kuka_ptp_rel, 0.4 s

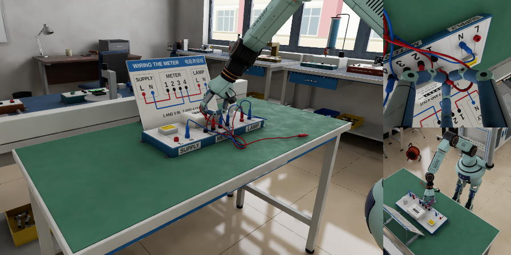R joints 9 35 94 45 24 -80, 623 -36 117, 44 20 -88, 73 49 48, 9, tips 0 -11 131, 12 5 133, -13 5 133. Torso joints 274. Base. Camera 27 742 423, 61 -71 -35, -76 -65 2

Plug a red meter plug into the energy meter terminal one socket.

PTP_REL {A1 2.87, A2 1.41, A3 2.56, A4 21.37, A5 1.86, A6 -8.64}
GRIP(0.4)
